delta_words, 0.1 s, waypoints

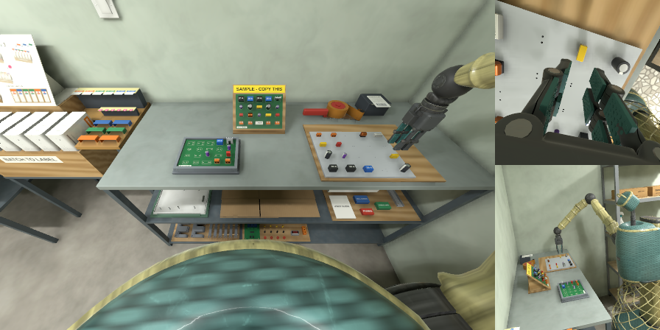R 590 451 501, 0 100 0, -1 0 -100, 28. Base. Camera 554, 0 76 65, 100 0 0

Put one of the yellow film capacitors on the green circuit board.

R right 26 down 14 tipright 1 B500500500
